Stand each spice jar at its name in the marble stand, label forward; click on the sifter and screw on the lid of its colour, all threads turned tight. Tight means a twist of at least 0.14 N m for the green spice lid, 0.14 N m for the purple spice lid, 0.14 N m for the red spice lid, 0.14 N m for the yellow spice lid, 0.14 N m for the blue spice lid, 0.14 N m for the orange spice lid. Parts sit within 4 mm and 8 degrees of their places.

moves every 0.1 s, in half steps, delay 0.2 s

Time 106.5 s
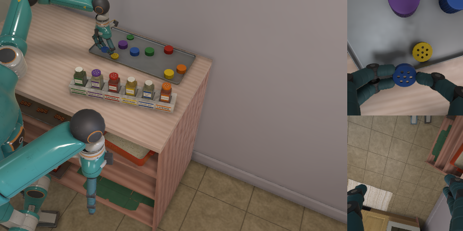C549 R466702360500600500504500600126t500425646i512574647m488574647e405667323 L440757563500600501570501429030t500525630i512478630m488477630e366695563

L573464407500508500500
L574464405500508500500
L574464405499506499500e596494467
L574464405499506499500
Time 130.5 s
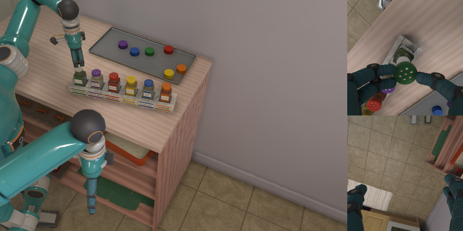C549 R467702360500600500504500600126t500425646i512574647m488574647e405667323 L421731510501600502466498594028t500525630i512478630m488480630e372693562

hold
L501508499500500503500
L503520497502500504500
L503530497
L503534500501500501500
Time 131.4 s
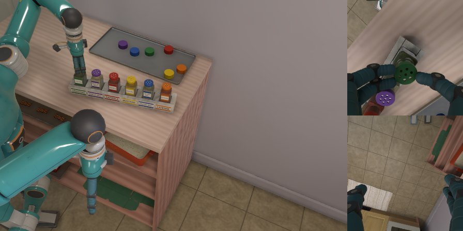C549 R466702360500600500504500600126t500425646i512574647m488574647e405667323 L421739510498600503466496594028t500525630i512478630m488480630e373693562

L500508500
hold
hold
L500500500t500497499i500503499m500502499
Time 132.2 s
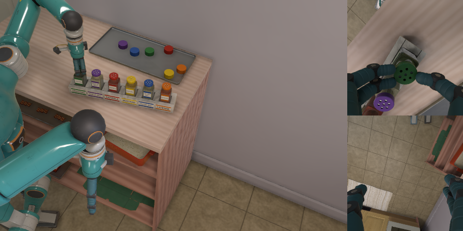C549 R467702360500600500504500600126t500425646i512574647m488574647e405667323 L421741510498600503466496594029t500525630i512478631m488480631e373693562

L499490501496500496500t500503500i500495500m500494500
L500494500i500497500
L500498500499500499500
hold
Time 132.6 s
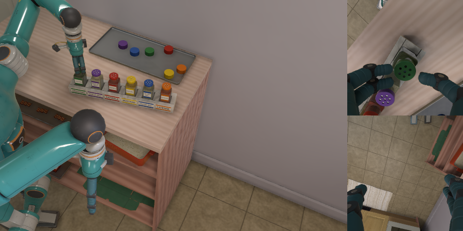C549 R466702360500600500504500600126t500425646i512574647m488574647e405667323 L421739510500600501466499594038t500529629i512473631m488474631e372694563

hold
L499500499t500493500i500504500m500504500
L499502499t500485500i500512500m500512500
Lt500487500i500512500m500512500
L497504500i500511500m500511500
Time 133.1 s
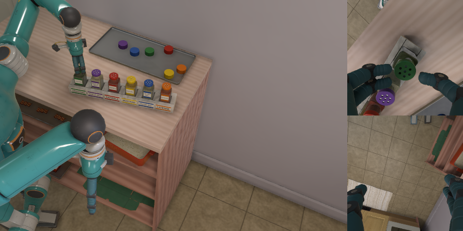C549 R466702360500600500504500600126t500425646i512574647m488574647e405667323 L421739510500600501466499594038t500528630i512473631m488473631e371695563

Lt500496500i500505500m500505500
L500502500t500505499i500502499m500502499
L500502500t500497495i500508496m500508496
L499504499t500500499i500501499m500501499
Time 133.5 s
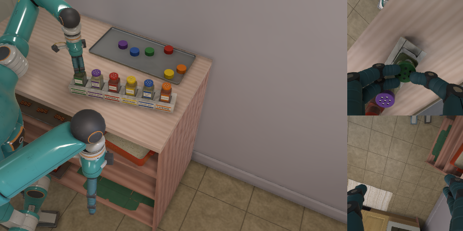C549 R466702360500600500504500600126t500425646i512574647m488574647e405667323 L421739510500600501466499594012t500515630i512486631m488485631e371695563

L499506499t500492496i500506497m500506497
L500506500t500499502i500498502m500498502
L500510500t500497499i500503499m500503499
L500514500t500502503i500497502m500497502
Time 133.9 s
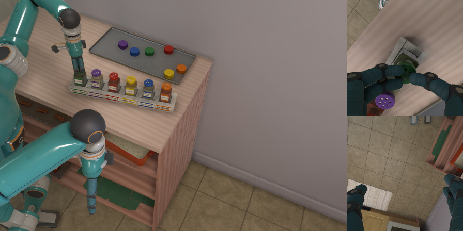C549 R466702360500600500504500600126t500425646i512574647m488574647e405667323 L421740509500600501466499594007t500514627i512490629m488489629e370695563

L500516500i500497502
L499522501t500502503i500496503m500496503
L499526501t500503504i500496504m500496504
L500526500i500495505
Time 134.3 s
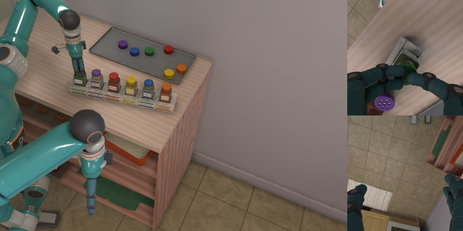C549 R466702360500600500504500600126t500425646i512574647m488574647e405667323 L421741509501600501466500594004t500512627i512490628m488490628e370695563

Lt500504505m500495505
Lt500504506i500494506m500494506
Li500493506
Lt500505507i500493507m500493507
Lt500511507i500487507m500487507
L500512500t500522507i500475506m500476506
L500494500t500532507i500467505m500468505
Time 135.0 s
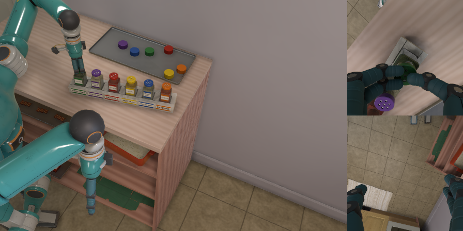C549 R466702360500600500504500600126t500425646i512574647m488574647e405667323 L421741509502600501466500594004t500511627i512490628m488490628e370695563

L500472500t500532504i500467502m500467502
L499454501t500525502i500487499m500485499
L499452501t500501499i500504498m500503498
L500464500t500489498i500511498m500511498
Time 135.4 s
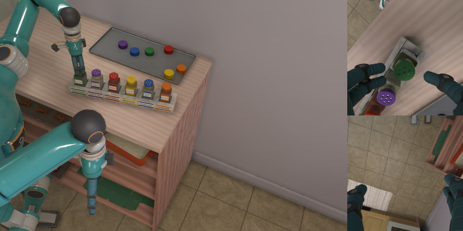C549 R467702360500600500504500600126t500425646i512574647m488574647e405667323 L421737509500600501466499594065t500542633i512459633m488460633e371694563

L501482499t500486498i500510499
Lm500506499
L500500500t500496499
hold
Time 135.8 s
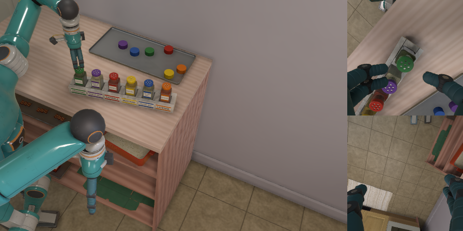C549 R467702360500600500504500600126t500425646i512574647m488574647e405667323 L421730509501600501466500594049t500534631i512468631m488468631e373694562

hold
Lt500504505i500495505m500495506
Lt500514512i500482513m500482514
Lt500533515i500467515m500467515
Lt500533511i500464510m500464510
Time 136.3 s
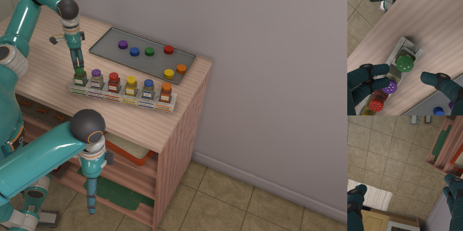C549 R466702360500600500504500600126t500425646i512574647m488574647e405667323 L421730509500600501466500594047t500533632i512468632m488468632e373694562

Lt500525503
Lt500514499i500488500m500488500
hold
hold
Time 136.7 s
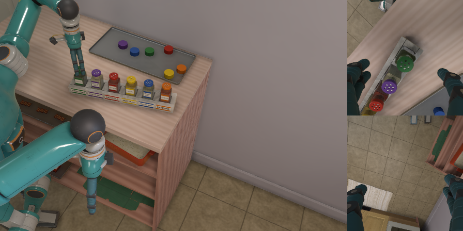C549 R466702360500600500504500600126t500425646i512574647m488574647e405667323 L421730509500600501466499594121t500568647i512429647m488429647e373694562

L512494517t500496500i500504500m500504500
L527490533t500488500i500512500m500512500
L543498554t500488500
L558510573t500490499i500510499m500510499
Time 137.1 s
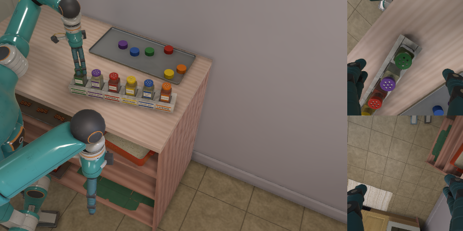C549 R466702360500600500504500600126t500425646i512574647m488574647e405667323 L422730512500600501466500594126t500572646i512429647m488429647e373694562

L567520584t500493499i500511499m500510499
L570524587501498499500t500495500i500511500m500511500
L573528589t500495500i500512500m500512500
L574530591t500494500i500513500m500512500
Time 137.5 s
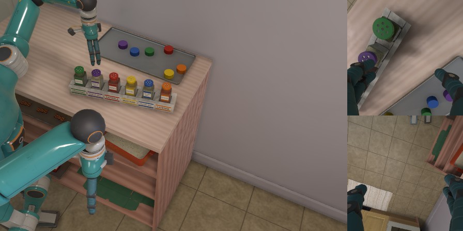C549 R466702360500600500504500600126t500425646i512574647m488574647e405667323 L435732528499600500465500594098t500559645i512444646m488443647e372694563

L576532592501498499500t500493500i500512500m500512500
L577534593t500492500i500512500m500512500
L577536591t500491500i500505500m500511500
L575540589t500491500i500505500m500505500
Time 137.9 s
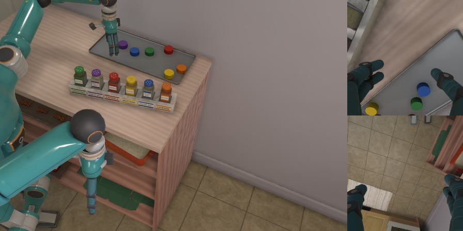C549 R466702360500600500504500600126t500425646i512574647m488574647e405667323 L451739548499600500464500593077t500552645i512458646m488457647e378694562

L571544585t500491500i500505500m500504500
L564546575501498499500t500491500e562512481
L544542552t500497500m500504500
L526532527t500485498i500513498m500513498
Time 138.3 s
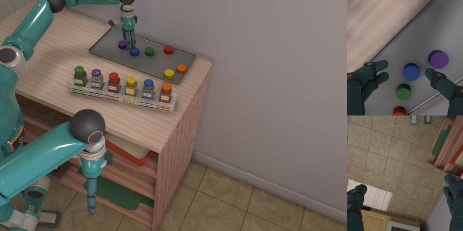C549 R467702360500600500504500600126t500425646i512574647m488574647e405667323 L466748568499600499464500593059t500541646i512465647m488465647e391697560

L512520511t500497500i500502500m500502500
Lt500484497i500510498m500509498
Lt500503501i500494501m500494501
L500500500
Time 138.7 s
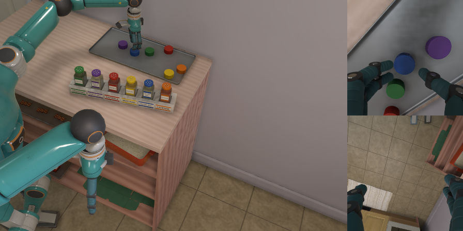C549 R466702360500600500504500600126t500425646i512574647m488574647e405667323 L471754573499600499463500593043t500532645i512472646m488472646e399699557

Lm500493501
hold
L500502500
L501518501
L503536503503500500500
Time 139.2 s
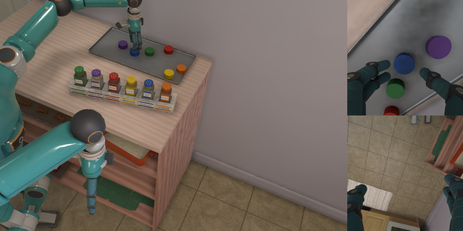C549 R467702360500600500504500600126t500425646i512574647m488574647e405667323 L471754573500600500463500593050t500534646i512467647m488467647e398699557

L503542500
L501536499
L500522500
hold
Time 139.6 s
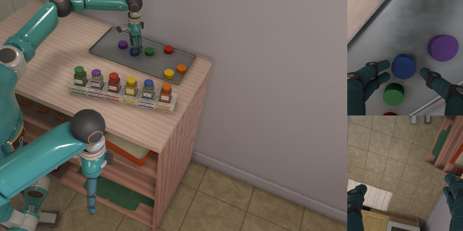C549 R467702360500600500504500600126t500425646i512574647m488574647e405667323 L471760574499600501463499593050t500534646i512467647m488467647e399701558

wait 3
Lt500495500i500504500m500504500
Li500505500m500505500
Lt500494500i500505500m500505500
Lt500494500i500505500m500505500
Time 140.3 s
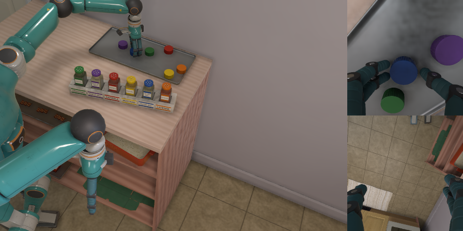C549 R467702360500600500504500600126t500425646i512574647m488574647e405667323 L471763574500600501463499593049t500533646i512467647m488467647e399701558

Lt500494500i500505500m500505500
Lt500499500i500501500m500505500
Lt500495498i500504499m500503499
Lt500487495i500509497m500508497
Lt500479493i500515496m500513496
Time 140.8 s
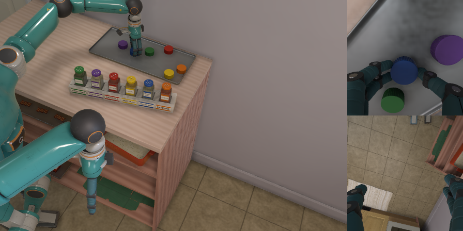C549 R466702360500600500504500600126t500425646i512574647m488574647e405667323 L471763574500600501463499593039t500528646i512472647m488473647e399701558

Lt500479493i500516496m500515496
hold
hold
L504484487500498500500
L510466468t500481494
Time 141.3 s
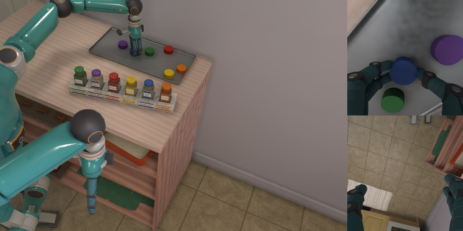C549 R466702360500600500504500600126t500425646i512574647m488574647e405667323 L471763574500600501463499593036t500525645i512472647m488473646e399701558

L515454443500496500500
L521452421499494501500
L523452407499492501500
L526454401500492500500
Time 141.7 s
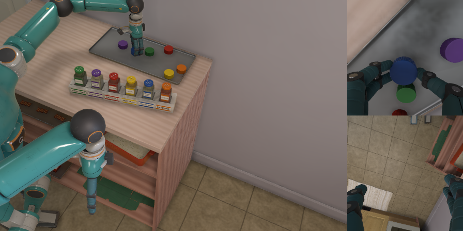C549 R466702360500600500504500600126t500425646i512574647m488574647e405667323 L474755564500600501461499592036t500525645i512472647m488473646e399700557

L527452397500492500500
L527454391500492500500e543482469
L528454390500490500500e547478461
L530454389499490501500
